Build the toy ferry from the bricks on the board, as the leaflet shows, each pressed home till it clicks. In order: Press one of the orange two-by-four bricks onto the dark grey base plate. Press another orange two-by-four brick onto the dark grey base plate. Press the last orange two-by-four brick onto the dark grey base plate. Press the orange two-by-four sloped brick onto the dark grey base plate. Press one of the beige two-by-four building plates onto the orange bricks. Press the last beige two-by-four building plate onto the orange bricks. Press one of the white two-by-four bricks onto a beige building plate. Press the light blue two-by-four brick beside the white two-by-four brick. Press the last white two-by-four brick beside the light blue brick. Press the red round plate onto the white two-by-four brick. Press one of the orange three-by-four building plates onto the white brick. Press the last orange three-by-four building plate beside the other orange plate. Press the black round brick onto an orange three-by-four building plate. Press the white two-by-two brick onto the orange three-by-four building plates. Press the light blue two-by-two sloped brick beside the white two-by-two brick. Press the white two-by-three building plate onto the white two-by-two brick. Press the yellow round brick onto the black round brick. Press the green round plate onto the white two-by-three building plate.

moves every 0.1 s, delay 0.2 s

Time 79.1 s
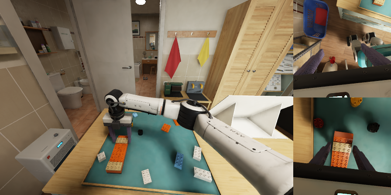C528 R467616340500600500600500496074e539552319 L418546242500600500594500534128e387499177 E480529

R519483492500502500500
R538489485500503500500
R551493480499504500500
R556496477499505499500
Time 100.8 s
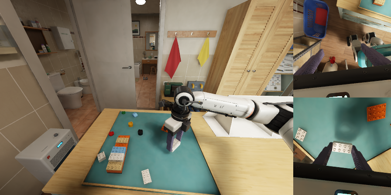C528 R527606329501600499580500560062e596548313 L418546242500600500594500534128e387499177 E480529

R439496504500519501500
R439497504501520501500
R439498505501520501500
R439501505501519501500
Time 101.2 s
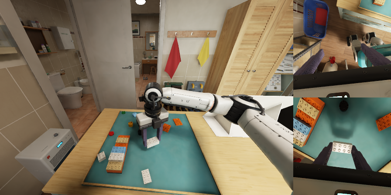C528 R500604331501600499594500534062e570548321 L418546242500600500594500534128e387499177 E480529

R441503505501519501500
R450505505501516501500
R463506504501512501500
R480504503501507501500
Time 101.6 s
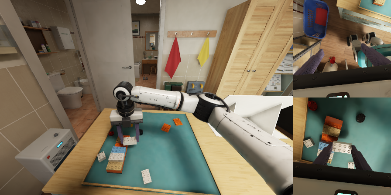C528 R474605332501600499600499505062e545547321 L418546242500600500594500534128e387499177 E480529

hold
R500500501
hold
R500501500
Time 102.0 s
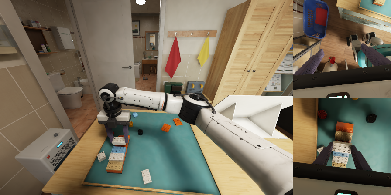C528 R466606333500600500600500497062e540547320 L418546242500600500594500534128e387499177 E480529

R501504500
R501508500
R501512500
R500513499
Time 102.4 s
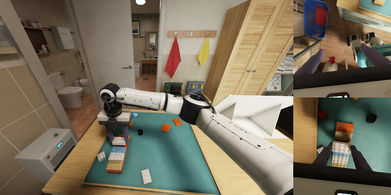C528 R467607333500600500600500497062e540548320 L418546242500600500594500534128e387499177 E480529

R500510499
R500505500
R500503501
R500503500
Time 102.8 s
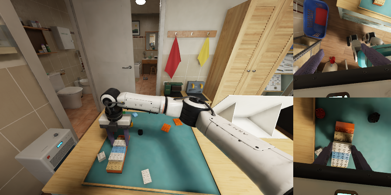C528 R467612333500600500600500497062e540550319 L418546242500600500594500534128e387499177 E480529

R500504500
R500507500
R500512500
R500517500
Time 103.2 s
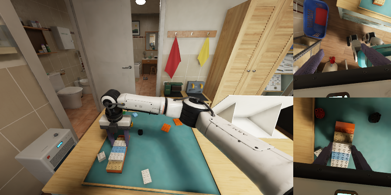C528 R466613333500600500600500497062e540551320 L418546242500600500594500534128e387499177 E480529

R501518500
R501516500
R501509500
R500502500
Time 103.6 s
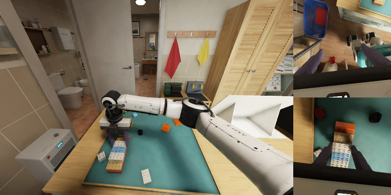C528 R466614333500600500600500497062e540551320 L418546242500600500594500534128e386500178 E480529

R500500500
hold
hold
hold
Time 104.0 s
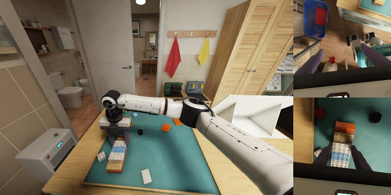C528 R467613333500600500600500497062e541551319 L418546242500600500594500534128e387499177 E480529

R500500500500500500511
hold
hold
hold
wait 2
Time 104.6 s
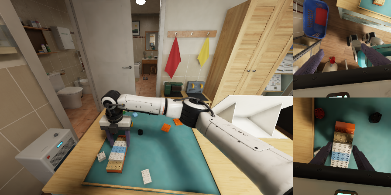C528 R467613333500600500600500497073e541551319 L418546242500600500594500534128e387499177 E480529

R500498500
R500486500
R500475500
R500481500
R500494499
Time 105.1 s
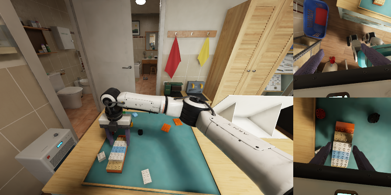C528 R467608333500600500600500497073e540548320 L418546242500600500594500534128e387499177 E480529

hold
hold
B500500501
B500500508
B500500520
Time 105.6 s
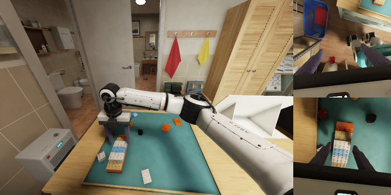C528 R467606333500600500600500497073e540547320 L418546242500600500594500534128e387499177 E480529

B500500534
R499500499 L499500499 B500500546
B500500557
R499500500 L500500499 B500500565
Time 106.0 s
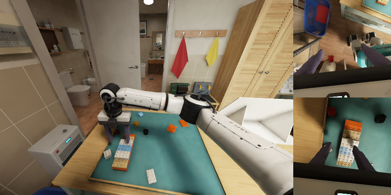C528 R466606333500600500600500497073e540547320 L418546242500600500594500534128e387499177 E480529

R499500500 L500500499 B500500570
R499500500500499500500 B500500572
B500500572
R500500500500500500500 B500500569
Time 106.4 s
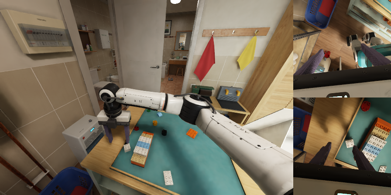C528 R466606333500600500600500497073e540547320 L418546241500600500594500534128e387500177 E480529

B500500562
B500500553
R501500500 B500500542
B500500530
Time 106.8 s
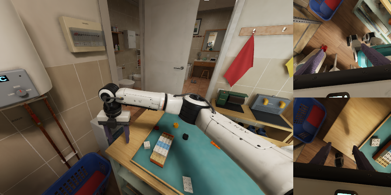C528 R466606333500600500600500497073e540547320 L418546241500600500594500534128e387500177 E480529

R501500501 B500500516
R501500501 L501500501
hold
L500500501
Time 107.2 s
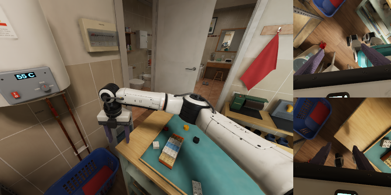C528 R467606333500600500600500497073e540547320 L418546242500600500594500534128e387500177 E480529

hold
hold
hold
R519502510500503500460
R539503521500506500460
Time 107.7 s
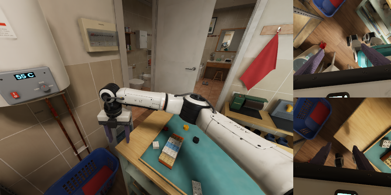C528 R467606333500600500600500497073e540547320 L418546242500600500594500534128e387499177 E480529

R551503527500507500460
R554503528499508500469
R555503529499508500500
R556503529500508499500
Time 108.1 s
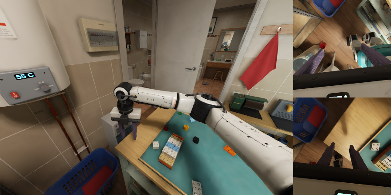C528 R483607342500600500599500489033e558548322 L418546242500600500594500534128e386499177 E480529

R556504529500508499500
R555505529500508500500
R555508529500508500500
R553511528500508499500
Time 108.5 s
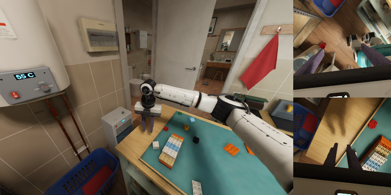C528 R508609355500600500597500476030e577549320 L418546242500600500594500534128e387499177 E480529

R544513523500507499500
R533513517501506500500
R518508510
R506502503500501499500
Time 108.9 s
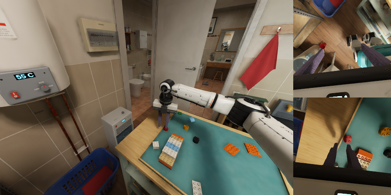C528 R529614366500600499594500466030e587551317 L418546242500600500594500534128e387499177 E480529

hold
hold
R498508500
R498516500500501500500
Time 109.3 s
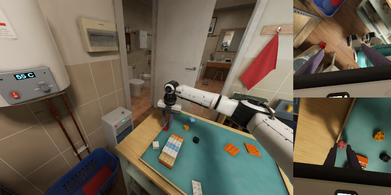C528 R532615368500600500593500464030e587551317 L418546242500600500594500534128e387499177 E480529

R499514500
R500508500
R500504500
hold
